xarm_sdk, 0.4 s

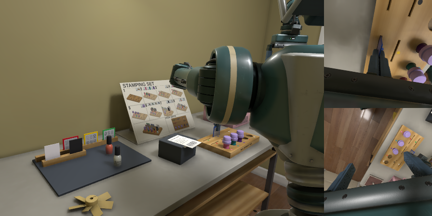R 411 -69 379, 0 0 -100, 0 100 0, 110. L 578 124 66, 0 0 -100, -64 -77 0, 1. Base. Camera -482 317 414, 97 8 -24, 9 -99 5
right.set_servo_cartesian([410.9, -68.6, 378.7, 180.0, 0.0, 180.0])
right.set_gripper_position(850)
left.set_servo_cartesian([577.9, 123.8, 66.5, 180.0, -0.3, -39.6])
left.set_gripper_position(9)
base.move(0.0, 0.0, 0.0)

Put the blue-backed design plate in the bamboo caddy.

right.set_servo_cartesian([410.7, -68.4, 378.6, 180.0, 0.0, 180.0])
left.set_servo_cartesian([577.8, 123.9, 59.8, 180.0, -0.4, -39.6])
left.set_gripper_position(2)
